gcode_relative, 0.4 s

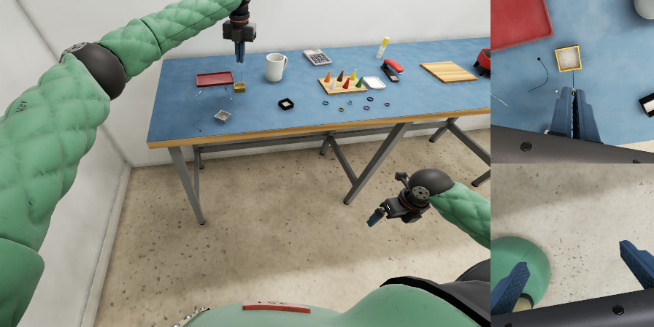R 368 -525 721, 0 0 -100, 0 -100 0, 110. L 967 -117 1004, 0 0 -100, -42 -91 0, 4. Camera 136 -17 1392, 63 -9 -78, -14 -99 0

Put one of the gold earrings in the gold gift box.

T2 G91 G1 X4.4 Y2.9 Z-24.2 A0.0 B0.0 C0.0 S0.0
